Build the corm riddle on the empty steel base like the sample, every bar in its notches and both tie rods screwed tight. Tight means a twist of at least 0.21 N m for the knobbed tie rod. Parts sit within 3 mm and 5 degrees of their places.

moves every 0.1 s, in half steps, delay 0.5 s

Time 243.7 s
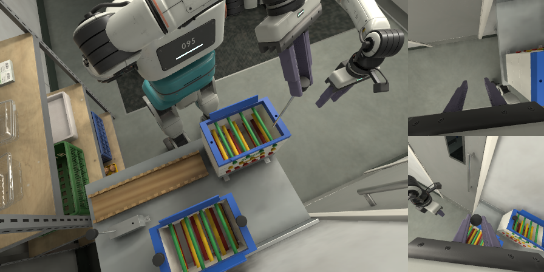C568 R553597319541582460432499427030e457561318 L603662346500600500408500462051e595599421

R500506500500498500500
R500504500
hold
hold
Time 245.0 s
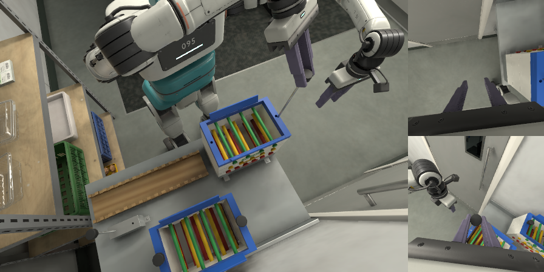C568 R560606330545582464439499421030e463564320 L603661346500600500408500462051e595599421

hold
R500528500
R500556500
R500568498
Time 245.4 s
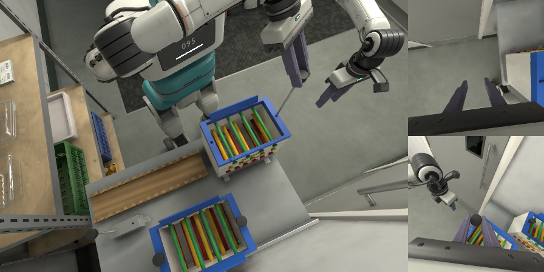C568 R559609332545582465439499421030e463565320 L603662346500600500408500462051e595599421

R500568498
R500570500e507514490
R500570502
R500570500
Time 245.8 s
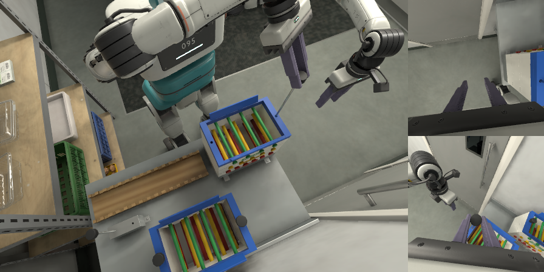C568 R559613332545582465439499421030e464566318 L603661346500600500408500462051e595599421

R498570500
R498570500
R500568500
R500564500
